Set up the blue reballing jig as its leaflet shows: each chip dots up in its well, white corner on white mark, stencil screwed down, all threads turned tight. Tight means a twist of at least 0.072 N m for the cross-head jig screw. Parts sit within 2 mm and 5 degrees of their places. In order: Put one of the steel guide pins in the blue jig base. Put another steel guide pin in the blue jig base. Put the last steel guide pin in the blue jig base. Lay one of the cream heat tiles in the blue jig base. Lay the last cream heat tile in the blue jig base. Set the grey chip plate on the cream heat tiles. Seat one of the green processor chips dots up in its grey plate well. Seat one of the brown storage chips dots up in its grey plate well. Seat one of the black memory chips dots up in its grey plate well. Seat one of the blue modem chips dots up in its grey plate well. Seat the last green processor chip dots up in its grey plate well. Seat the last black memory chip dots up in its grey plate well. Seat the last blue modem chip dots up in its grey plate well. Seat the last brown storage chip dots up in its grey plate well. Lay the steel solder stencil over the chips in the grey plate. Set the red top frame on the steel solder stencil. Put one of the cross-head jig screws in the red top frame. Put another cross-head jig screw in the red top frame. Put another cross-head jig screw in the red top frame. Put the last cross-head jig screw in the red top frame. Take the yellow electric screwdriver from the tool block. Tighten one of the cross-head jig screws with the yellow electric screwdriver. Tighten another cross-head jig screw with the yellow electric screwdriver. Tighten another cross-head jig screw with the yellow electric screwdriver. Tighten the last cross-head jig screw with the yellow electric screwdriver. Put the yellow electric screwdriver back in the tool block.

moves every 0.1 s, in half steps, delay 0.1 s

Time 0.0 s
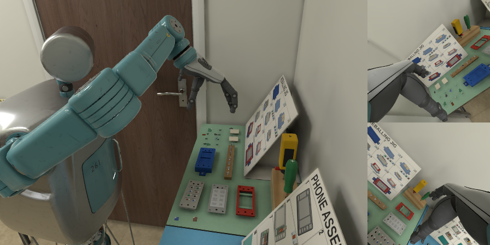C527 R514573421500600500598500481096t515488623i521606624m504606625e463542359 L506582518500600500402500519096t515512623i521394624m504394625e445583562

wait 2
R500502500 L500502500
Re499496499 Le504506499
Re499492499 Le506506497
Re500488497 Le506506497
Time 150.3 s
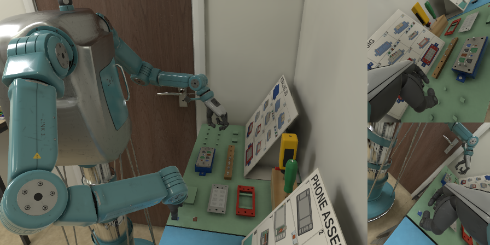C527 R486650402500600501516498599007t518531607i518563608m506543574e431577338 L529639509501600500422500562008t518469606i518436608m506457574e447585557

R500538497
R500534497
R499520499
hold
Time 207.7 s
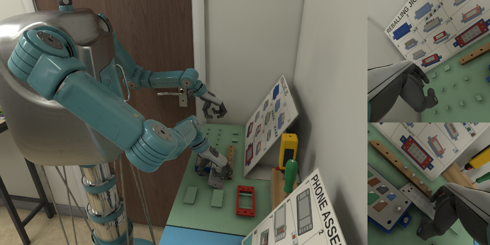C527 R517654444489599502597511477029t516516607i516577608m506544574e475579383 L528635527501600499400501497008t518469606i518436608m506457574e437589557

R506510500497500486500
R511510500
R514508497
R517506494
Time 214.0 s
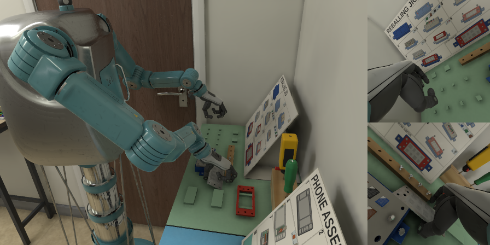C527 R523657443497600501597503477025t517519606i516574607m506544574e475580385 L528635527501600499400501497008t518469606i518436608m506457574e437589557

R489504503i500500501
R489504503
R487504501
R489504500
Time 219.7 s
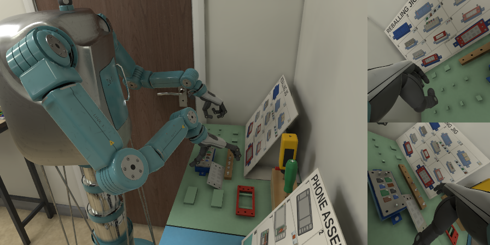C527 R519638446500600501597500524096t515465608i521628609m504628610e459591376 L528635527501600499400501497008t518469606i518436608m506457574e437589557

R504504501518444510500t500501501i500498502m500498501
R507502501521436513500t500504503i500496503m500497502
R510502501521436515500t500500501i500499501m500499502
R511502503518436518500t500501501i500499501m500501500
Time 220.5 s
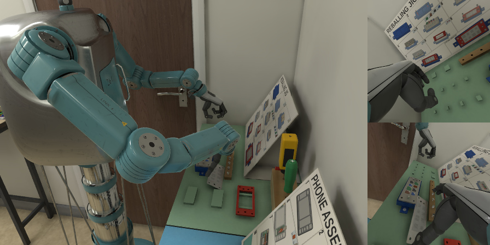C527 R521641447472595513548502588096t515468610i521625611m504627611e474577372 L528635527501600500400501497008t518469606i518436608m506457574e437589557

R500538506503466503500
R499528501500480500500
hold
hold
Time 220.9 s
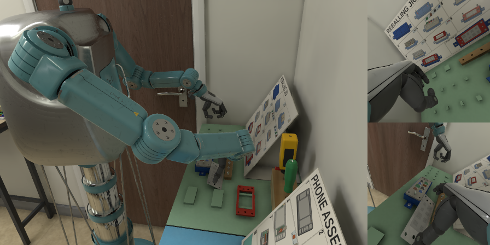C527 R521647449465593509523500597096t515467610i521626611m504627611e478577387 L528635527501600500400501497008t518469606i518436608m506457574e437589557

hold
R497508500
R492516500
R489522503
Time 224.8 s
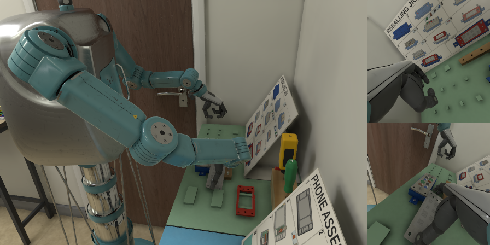C527 R518652448465593508523500597096t515467609i521627609m504627611e476579388 L528635527501600499400501497008t518469606i518436608m506457574e437589557

R511464494499510496500
R507466493496520487500
R500466492491532480500
R496464493490540476500
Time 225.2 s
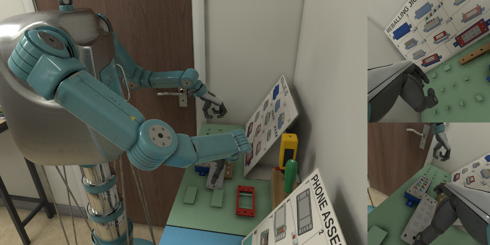C527 R520646447470595509530501595096t515467609i521627609m504627611e476578379 L528635527501600499400501497008t518469606i518436608m506457574e437589557

R493470496491536477500
R494478500494528483500
R497488500497516492500
hold
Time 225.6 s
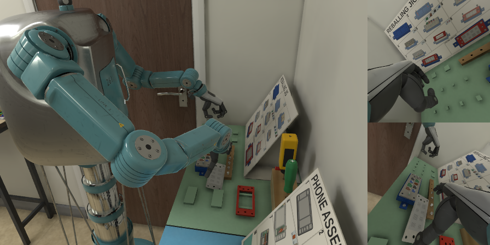C527 R520639446487599507553501585096t515467609i521627609m504627610e471577366 L528635527501600499400501497008t518469606i518436608m506457574e437589557

hold
hold
Ri500499502m500499501
Rt501504505i498494506m500485505
Rt503510509i496487510m500443499
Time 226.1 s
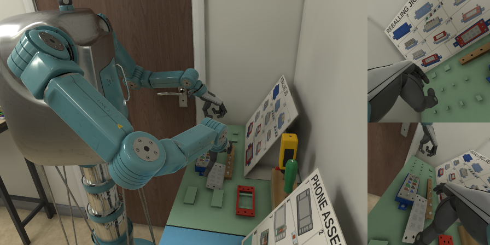C527 R520639446489599507555500584096t515467609i521627610m504627611e471577366 L528635527501600499400501497008t518469606i518436608m506457574e437589557

Rt498517512i495482512m501428478
Rt501516509i496484509m502441459
Rt502511505i498490505
Rt500505502i499496502
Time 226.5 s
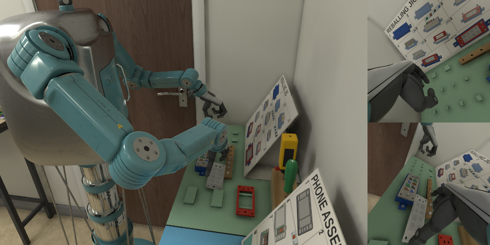C527 R520639446489599507555500584084t515483621i516610622m505552592e471577366 L528635527501600499400501497008t518469606i518436608m506457574e437589557

Rm501498495
hold
R500500500499506501500t499511502i500495502
R501500499497518503500t500512502i500490502
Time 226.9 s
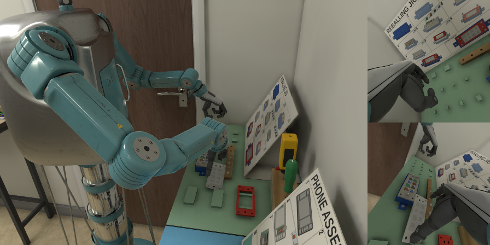C527 R520639446489599507555500584072t515487623i515605624m506544575e471577366 L528635527501600499400501497008t518469606i518436608m506457574e437589557

R499500499494536503500t500511500i500485500
R500502497492552506500t500508498i500488496
R501502496490564507500t500509493i500491492
R501500496490570510500t500506495
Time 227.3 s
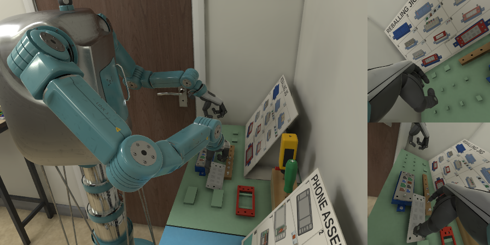C527 R520639445487599507573505568050t515502624i515589624m507544574e468579366 L528635527501600499400501497008t518469606i518436608m506457574e437589557

R503500497493570510500t500504499i500499501e490524530
R503500497493570510500t501499500i500500499
R501506496494568511500t500500498
R501514496496566510500t499500497
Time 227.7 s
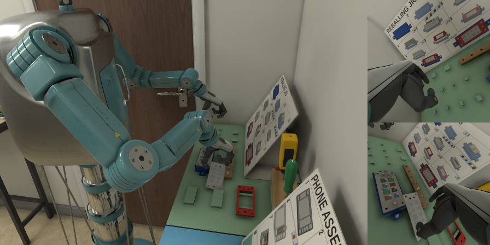C527 R521639444483598508596514524042t516508620i515585620m507544574e466585372 L528635527501600499400501497008t518469606i518436608m506457574e437589557

R499528496497558509500t499501497
R499536499499544504500
R499532499499528501500
R499518499
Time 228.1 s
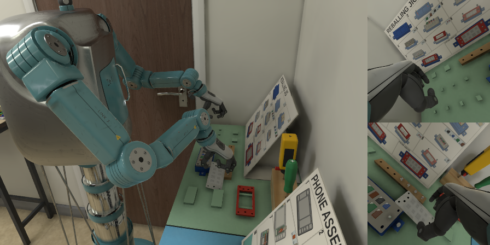C527 R521644444482597514596520482041t515509617i515585618m507544574e463590380 L528635527501600499400501497008t518469606i518436608m506457574e437589557

hold
hold
hold
R499510504501500499500
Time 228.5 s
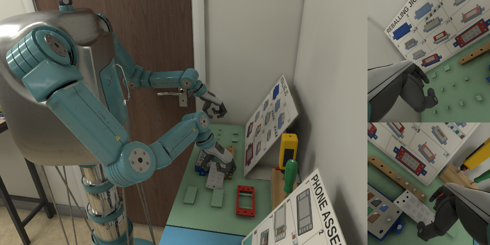C527 R520646444483597515595520477041t515509617i515585618m507544574e462590382 L528635527501600499400501497008t518469606i518436608m506457574e437589557

R497522506501502499500
R497528506
R497528506501500499500
R496526504
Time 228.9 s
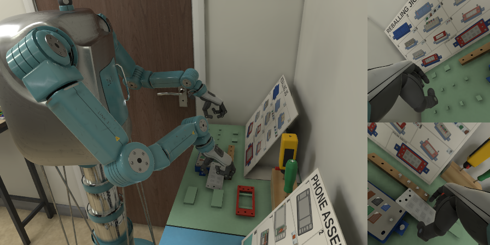C527 R520651445484597516595520477041t515509617i515585618m507544574e461591383 L528635527501600499400501497008t518469606i518436608m506457574e437589557

R496520501
R499510501
Ri500502501
hold
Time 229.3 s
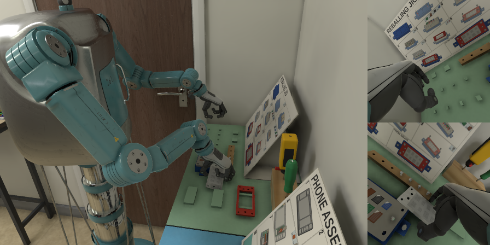C527 R520653445485598516595518477040t515509617i515583617m507544574e460592384 L528635527501600499400501497008t518469606i518436608m506457574e437589557

R496508501500500503500
Ri500503502
Rt500505493i500496493
hold
Rt501504493i501496493
R500500500t500500501i500500501
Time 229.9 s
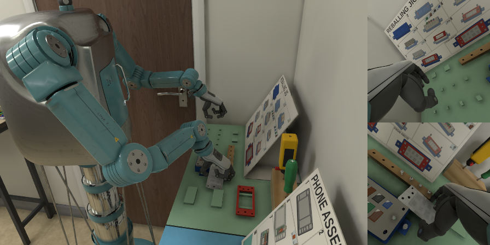C527 R520654445484597516595519477035t515513611i515581612m507544574e460593384 L528635527501600499400500497008t518469606i518436608m506457574e437589557

Rt500504500i500496500m500500498
Rt500508498i501492497m500500497
Rt501501497i501499497m499500500
Rt500497501i499503501
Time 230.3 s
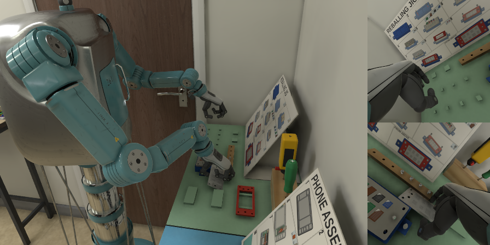C527 R520654445484597516595520477028t515517610i516576610m507544573e460592384 L528635527501600499400501497008t518469606i518436608m506457574e437589557

Rt501499498i500502499
Rm500500501
hold
hold
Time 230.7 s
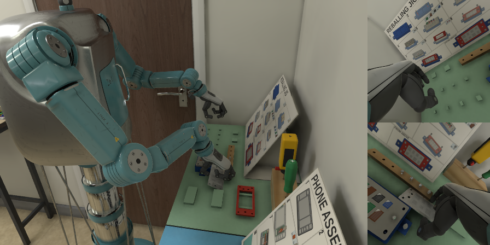C527 R520654445484597516595520477029t516516607i516577608m506544574e460592384 L528635527501600499400501497008t518469606i518436608m506457574e437589557

hold
hold
R496498499t499501499
R493492499
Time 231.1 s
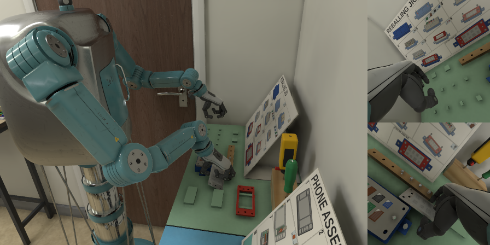C527 R519654445484597516595520477028t516517607i516576607m506544574e460592384 L528635527501600499400501497008t518469606i518436608m506457574e437589557

R494480500500498500500e506494489
R496470501499494499500t500499500
R497466503493482493500
R499464507489468486500
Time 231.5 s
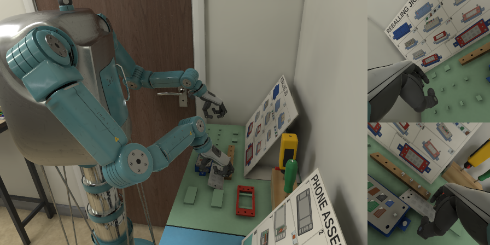C527 R518649445485598515596518480027t516518606i516577607m506544574e461592382 L528635527501600499400501497008t518469606i518436608m506457574e437589557

R500460508487454482500
R499458507487450479500
R499466504490458482500
R499478504493470487500
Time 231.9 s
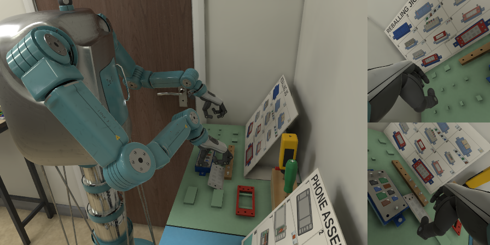C527 R518641446496600502599504510028t516517606i516577607m506544574e463589377 L528635527501600499400501497008t518469606i518436608m506457574e437589557

R500488503497484494500
hold
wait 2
R500500500t501496505i499507504m500501505
Rt502483512i500524507m499511523
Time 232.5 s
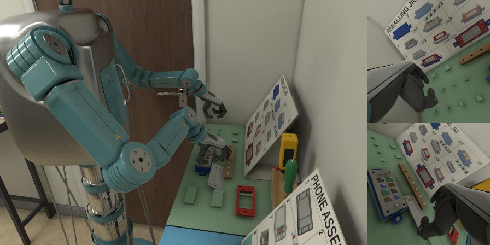C527 R519639447500600500598500520028t516517606i516577607m506544574e464587375 L528635527501600499400501497008t518469606i518436608m506457574e437589557

Rt501467511i502537505m498546539
Rt499457498i504538498m498576528
Rt497465490i505528493m499573507
Rt497480489i504515493
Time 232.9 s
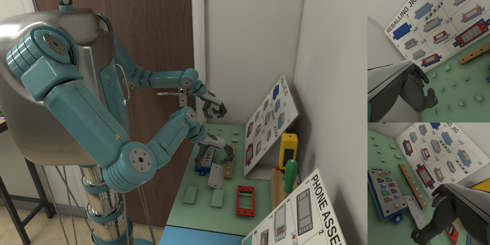C527 R519639447500600500598500520096t517484619i517614614m504587615e464587375 L528635527501600499400501497008t518469606i518436608m506457574e437589557

Rt499493494m501515495
Rt500497497m501504498
R500500500500498500500t501502501i500498502m500497502
R500500500500490500500t500504503i500499501m500499501
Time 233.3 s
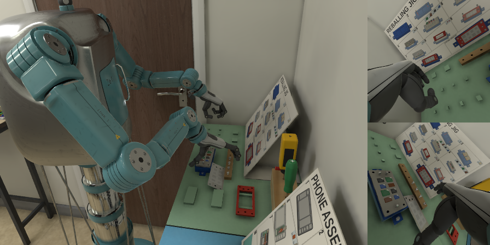C527 R518639447500600500598500520096t515464608i521629607m504630609e464587375 L528635527501600499400501497008t518469606i518436608m506457574e437589557

R500500500501478499500t500507505i500497502m500498501e511484480
R500502500500460500500t500500499i500501500
R501502501500446500500t500501500i500498501m500498501
R501500501500440500500t500498498i500499501m500499501
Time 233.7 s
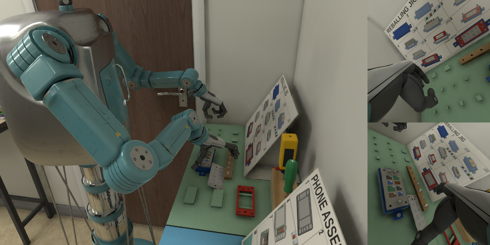C527 R518639447500600499591500541096t515468610i521628609m504628610e465584371 L528635527501600499400501497008t518469606i518436608m506457574e437589557

R499500501501438501500t500501500
R499502501501436501500t500504503i500497502m500499501
R499504501501436501500t500507505i500495503m500497501
R501510501501438501500t500507505i500495503
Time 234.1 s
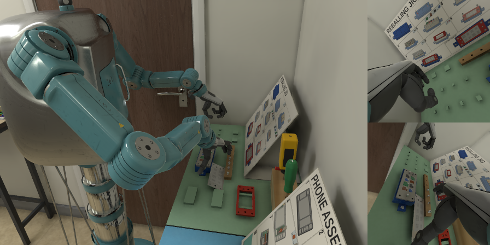C527 R518640447500600500564500577096t515470611i521625611m504626611e471577365 L528635527501600499400501497008t518469606i518436608m506457574e437589557

R501518501500444500500t500495497i500503499m500501500
R501526501500456500500
R501530501500470500500
R500520500501484501500i500501499
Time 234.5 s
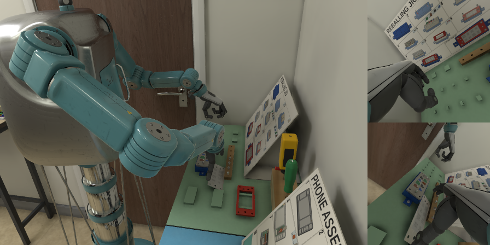C527 R519644447500600500532500595096t515468610i521626611m504626612e477570367 L528635527501600499400501497008t518469606i518436608m506457574e437589557

hold
R500500500500500500500
R500500500
hold
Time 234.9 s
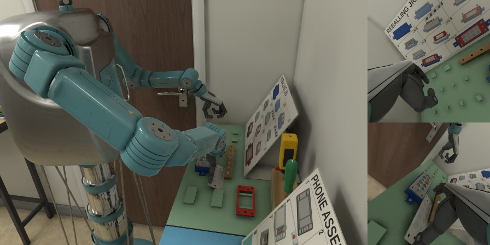C527 R519646447500600500528500596096t515467610i521626610m504626612e477570369 L528635527501600499400501497008t518469606i518436608m506457574e437589557

hold
hold
R500512500
R500526500e501506510
R499532501
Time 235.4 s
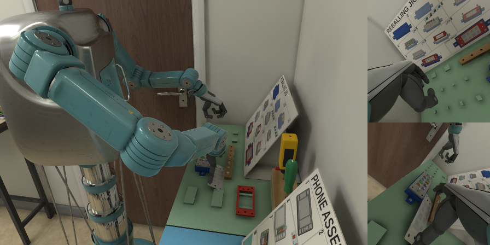C527 R519647447500600500528500596096t515467610i521626610m504626612e477571369 L528635527501600499400501497008t518469606i518436608m506457574e437589557

R500532500
R499528501
R500522500
R500512500
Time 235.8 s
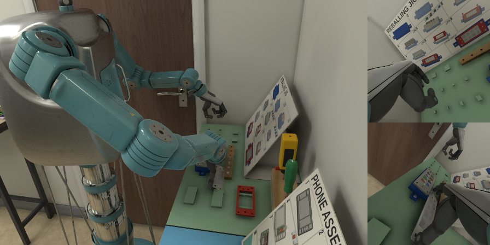C527 R518653448500600500528500596096t515467610i521626610m504626612e477573372 L528635527501600499400501497008t518469606i518436608m506457574e437590557

hold
R500500500
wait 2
Rt500506505i500494505m500495505
Rt500510508i500489509m500489509
Rt500507506i500487509m500487509
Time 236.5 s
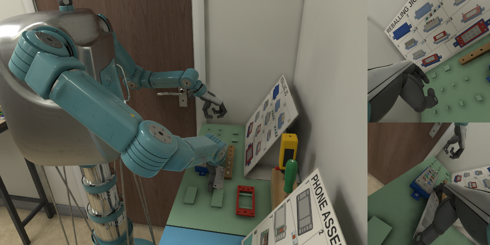C527 R518655447500600500528500596096t515468610i521625611m504625613e476574372 L528635527501600499400501497008t518469606i518436608m506457574e437589557

Rt500497497i500499499m500489506
Rt501500499i500496501m500500498
Rt502506502i500496501
Rt501510505i500494503
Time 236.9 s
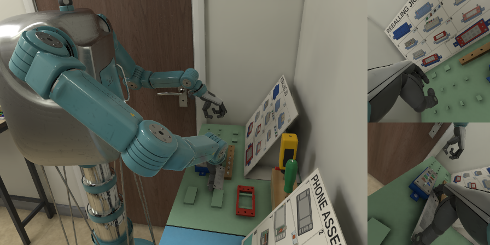C527 R518654448500600500527500596096t515468611i521619615m504617620e477574372 L528635527501600499400501497008t518469606i518436608m506457574e437589557

Rm500499500
Rt501506503
Ri499493504m500497501
Rt500502501i499492504
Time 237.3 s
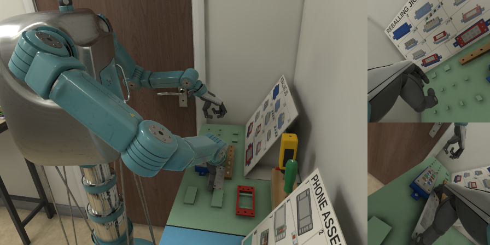C527 R518654447500600500528500596096t515474615i521620615m504619617e477574372 L528635527501600499400501497008t518469606i518436608m506457574e437590557

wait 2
R500498500
R500492500
R500484500
R500480500i500491504m499496502
R500478497500500500500t500505503i500492504m499496502
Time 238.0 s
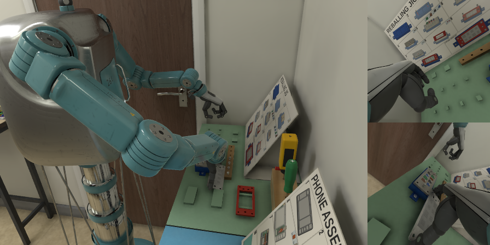C527 R518653448500600500527500596096t515474615i521617617m504618618e477573372 L528635527501600499400501497008t518469606i518436608m506457574e437590557

R501478496t500505503m500496502
R501484496t500505502i500494503m500496502
Rt500505502i500493503m500496502
Rm500496502
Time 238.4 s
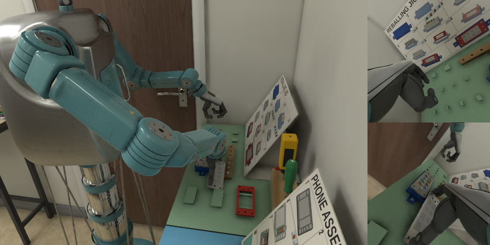C527 R518648448500600500527500596096t515480618i521613619m504614620e477571370 L528635527501600499400501497008t518469606i518436608m506457574e437589557

Rt500503501i499493503m500496502
Rt500503501i499493503m500496502
Ri499493503
R500500500500500500500
